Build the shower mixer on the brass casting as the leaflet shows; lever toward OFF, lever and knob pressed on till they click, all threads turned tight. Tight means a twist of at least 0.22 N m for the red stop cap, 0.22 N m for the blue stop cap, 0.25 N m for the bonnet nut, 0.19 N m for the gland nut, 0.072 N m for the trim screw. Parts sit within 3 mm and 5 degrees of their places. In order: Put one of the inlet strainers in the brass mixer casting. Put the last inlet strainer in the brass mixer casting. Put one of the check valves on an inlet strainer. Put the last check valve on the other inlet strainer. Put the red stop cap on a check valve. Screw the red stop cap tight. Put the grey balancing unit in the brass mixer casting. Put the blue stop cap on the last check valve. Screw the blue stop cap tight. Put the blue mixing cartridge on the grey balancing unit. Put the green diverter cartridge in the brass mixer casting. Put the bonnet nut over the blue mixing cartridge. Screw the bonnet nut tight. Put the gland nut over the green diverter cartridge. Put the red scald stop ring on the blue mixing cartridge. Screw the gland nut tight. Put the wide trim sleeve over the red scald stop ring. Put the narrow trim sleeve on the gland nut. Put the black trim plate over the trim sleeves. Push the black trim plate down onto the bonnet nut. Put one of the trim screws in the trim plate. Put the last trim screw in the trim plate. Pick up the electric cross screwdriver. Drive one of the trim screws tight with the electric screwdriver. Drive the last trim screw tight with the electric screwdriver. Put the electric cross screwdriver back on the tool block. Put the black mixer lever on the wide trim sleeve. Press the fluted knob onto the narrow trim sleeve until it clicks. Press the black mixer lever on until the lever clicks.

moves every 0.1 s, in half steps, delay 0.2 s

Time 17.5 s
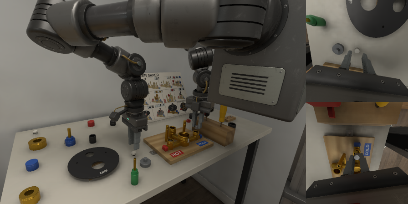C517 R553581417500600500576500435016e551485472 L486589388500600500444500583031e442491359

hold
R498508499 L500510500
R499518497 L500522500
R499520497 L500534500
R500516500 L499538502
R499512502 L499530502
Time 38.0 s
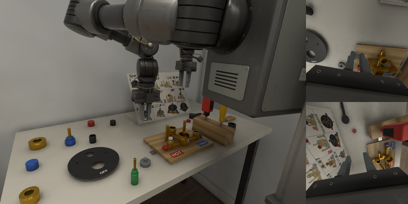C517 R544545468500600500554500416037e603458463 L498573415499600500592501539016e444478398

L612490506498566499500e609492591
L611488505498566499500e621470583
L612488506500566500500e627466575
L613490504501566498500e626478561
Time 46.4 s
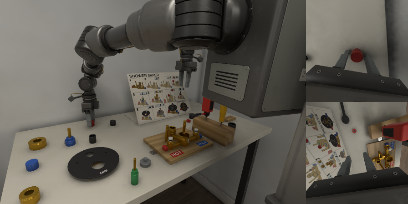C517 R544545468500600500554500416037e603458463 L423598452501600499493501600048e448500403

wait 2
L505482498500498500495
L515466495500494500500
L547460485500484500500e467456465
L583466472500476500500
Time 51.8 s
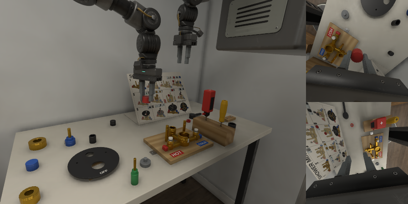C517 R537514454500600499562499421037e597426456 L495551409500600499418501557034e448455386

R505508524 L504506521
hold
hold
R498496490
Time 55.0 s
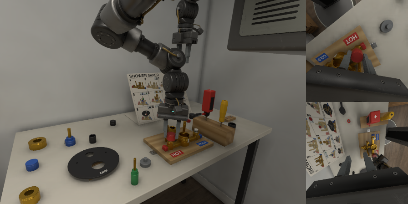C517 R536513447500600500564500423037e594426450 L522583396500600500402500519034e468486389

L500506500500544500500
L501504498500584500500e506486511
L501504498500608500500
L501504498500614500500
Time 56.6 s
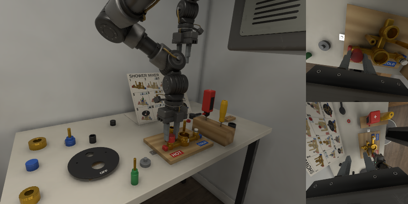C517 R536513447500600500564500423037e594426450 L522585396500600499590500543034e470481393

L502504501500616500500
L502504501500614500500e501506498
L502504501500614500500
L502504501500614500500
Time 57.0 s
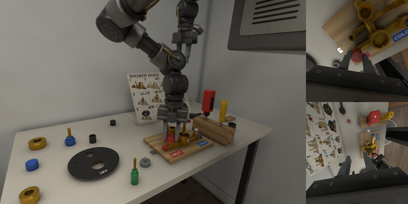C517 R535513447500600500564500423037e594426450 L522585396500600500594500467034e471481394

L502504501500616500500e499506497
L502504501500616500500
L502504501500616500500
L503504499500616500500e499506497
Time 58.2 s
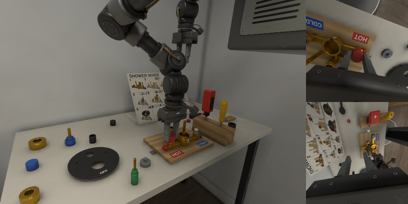C517 R536513447500600500564500423037e594426450 L522585396500600501421500438034e472479395

L500500500
hold
hold
hold
L500500500500500500510
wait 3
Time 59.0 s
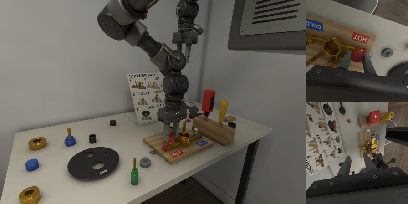C517 R536513447500600500564500423037e594426450 L522585396500600501419500441034e472479395

L500500500500496500500
L501500498500464500500
L503502497500420500500
L503502497500390500500
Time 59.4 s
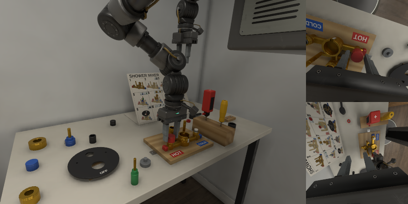C517 R536513447500600500564500423037e594426450 L522585397500600501420500440044e472479395

L500502500500382500500
L498500499500382500500
L500500500500380500500e491518485
L500500500500382500500
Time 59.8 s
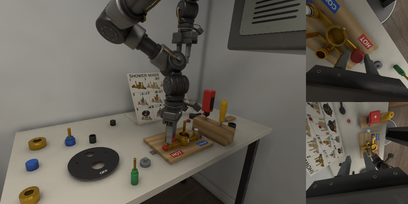C517 R536513447500600500564500423037e594426450 L522585396500600500462500408044e470482393

L500500500500382500500
L500500500502380501500e494514489
L503500499502382501500
L500500500500384500500
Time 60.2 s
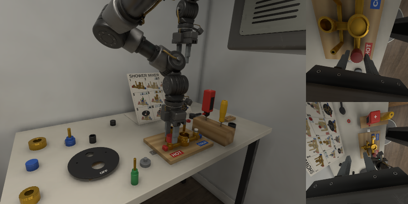C517 R536513447500600500564500423037e594426450 L522585396500600500550500414044e469486389

L500500500500382500500
L500500500500382500500
L500500500500380500500
L500500500500382500500e498514490
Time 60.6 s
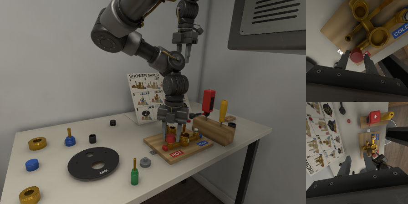C517 R536513447500600500564500423037e594426450 L522585396500600500597500477044e468490387

L500500500500382500500
L501500498500384500500
L501500498500382500500e501496503
L500498500500382500500
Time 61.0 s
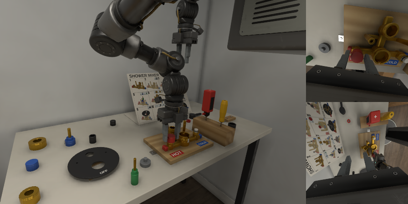C517 R535513447500600500564500423037e594426450 L522585396500600500589500546044e467493385

L501498503500382500500
L503500499500382500500e499504497
L500500500500382500500e503490508
L500498500500380500500
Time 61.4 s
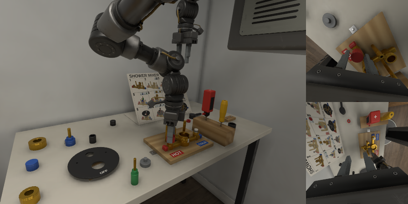C517 R536513447500600500564500423037e594426450 L522585396501600500518500598044e467494384

L500500500500380500500e500506496
L501500498500382500500e501498503
L500500500500382500486e500494504
L500500500500382500500
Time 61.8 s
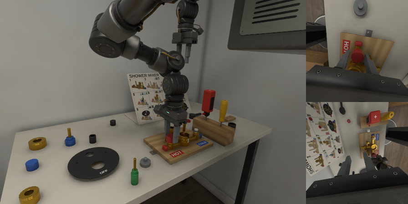C517 R536513447500600500564500423037e594426450 L522585396500600500440500580044e467493384

L500500500500384500500
L501500498500418500500
hold
L502500496498524499500e498494504
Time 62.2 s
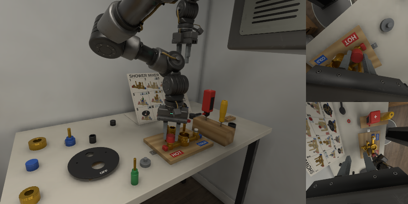C517 R535513447500600500564500423037e594426450 L522585396500600500401500512034e467494383

L502500496498578499494
L502500496500610500500e501482513
L502500496498620499500
L502500496498622499500
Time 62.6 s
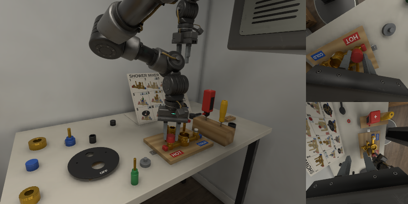C517 R536513447500600500564500423037e594426450 L522585396500600500402500518034e467494384

L502500496500622500500
L502500496498620499500e505480515
L502500496498620499500
L502500496500622500500
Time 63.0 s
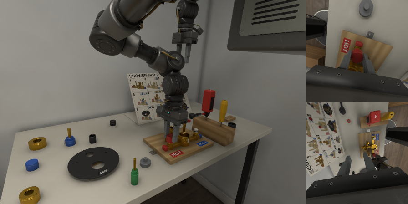C517 R535513447500600500564500423037e594426450 L522585396500600501446499584034e467491386

L502500496499622502500
L502500496499622502500e512482518
L502500496499622502500
L502500496499620502500e511478520
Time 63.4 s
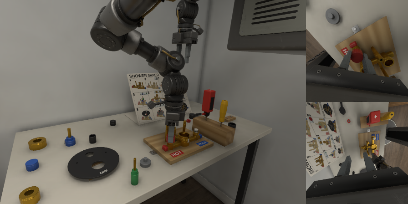C517 R535513447500600500564500423037e594426450 L522585396500600500524500597034e468487388

L502500496499620502500
L502500496499620502500
L502500496499620502500
L502500496499620502500e505500504
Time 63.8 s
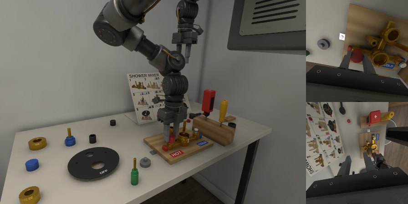C517 R535514447500600500564500423037e594426450 L522585396500600500588500548034e469483391

L502502496499622502500
L502502496499620502500
L502502496499620502500e504504502
L501502498500620500500
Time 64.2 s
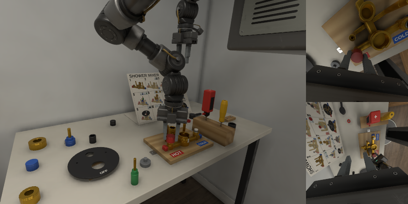C517 R535513447500600500564500423037e594426450 L522586396500600500595500469034e470482392

L501502498502622501500
L501502498502622501500e504502502
L501502498502620501500
L501502498500620500500e500502500
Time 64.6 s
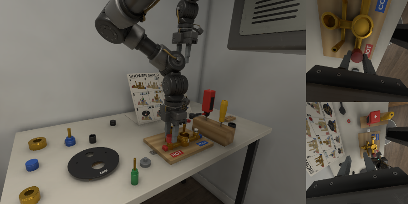C517 R535513447500600500564500423037e594426450 L522586396500600500542500409034e471481393

L501502498500622500510e499504497
L501502498500622500500
L501502498500616500500
L501502498500584500500
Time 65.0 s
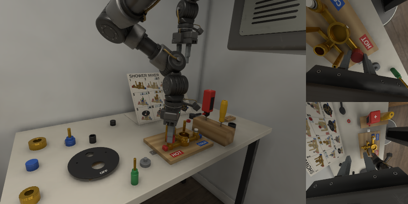C517 R536513447500600500564500423037e594426450 L522586396500600500462500408034e471482393

hold
hold
L500498500500500500500
hold
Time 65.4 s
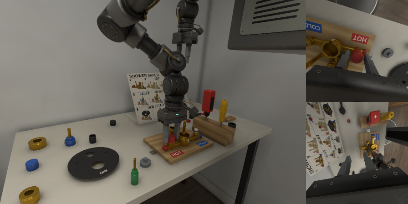C517 R536513447500600500564500423037e594426450 L522586396500600500418500442044e472480394

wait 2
L500500500500454500500
L500500500500410500500
L500500500500382500500
L501500498502380501500
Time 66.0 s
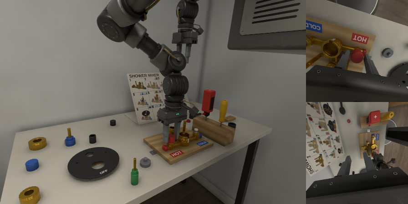C517 R536513447500600500564500423037e594426450 L522586396500600500423500436044e471481394

L500500500502380501500
L503500499500380500500
L500500500500382500500e494514489
L501500498500382500500
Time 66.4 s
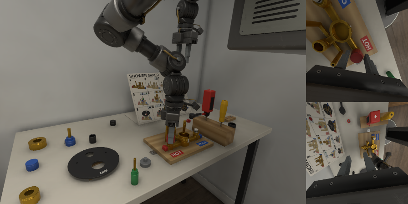C517 R535513447500600500564500423037e594426450 L522586396500600500494500400044e469485391

L500500500500380500500
L500500500500380500500
L500500500500380500500
L500500500502380501500
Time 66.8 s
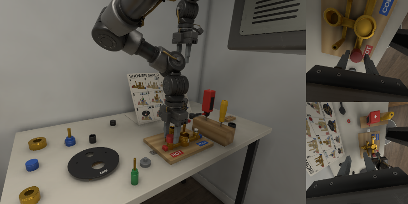C517 R536513447500600500564500423037e594426450 L522586396500600500568500427044e468488388

L500500500500380500500e498514490
L502500501500382500500
L500498500500380500500
L501500498500382500500e501502498
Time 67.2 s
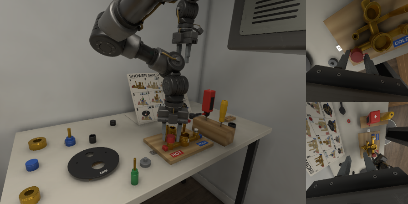C517 R535513447500600500564500423037e594426450 L522586396500600500600500500044e467492385

L501500498500380500500e502492505
L500498500500382500500
L500498500500380500500
L500500500500382500500e502500501
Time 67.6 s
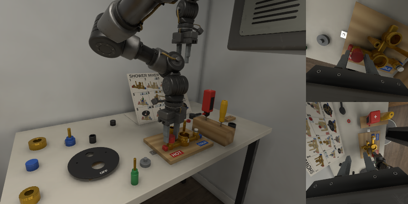C517 R535513447500600500564500423037e594426450 L522586396500600500568500573044e467493384

L500500500500380500500e503492508
L502500501500380500500
L502500501498380499500e500502500
L500500500500382500500e501496503
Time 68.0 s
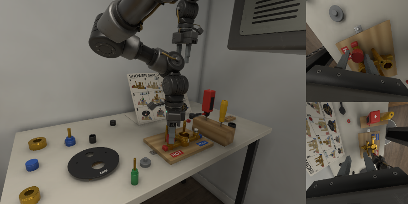C517 R535513447500600500564500423037e594426450 L522586396500600500504500600044e467493384

L498498499500380500500
L501500498500382500486
L500500500500380500500e500502500
L500500500500388500500e502490510
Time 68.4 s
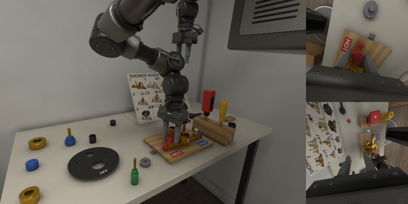C517 R536513447500600500564500423037e594426450 L522586396500600500423500564044e467493384

L502498501500424500500
L502498501500472500500
L501500503500536500494
L501500503500586500500
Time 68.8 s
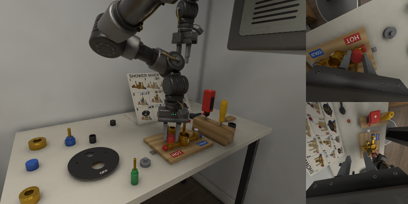C517 R535513447500600500564500423037e594426450 L522586396500600500400500497034e467493384

L502500501500614500500e501480513
L502500501500620500500
L502500501500620500500
L502500501500620500500
